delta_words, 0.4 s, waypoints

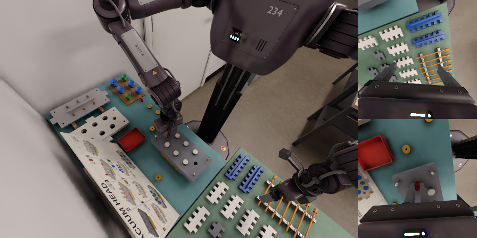R 9 643 349, 0 100 0, 84 0 54, 12. L 385 558 99, 0 100 0, 92 0 39, 110. Base. Camera 740, 8 83 55, 100 -9 0

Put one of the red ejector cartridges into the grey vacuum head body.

R down 10 close 12 L right 0
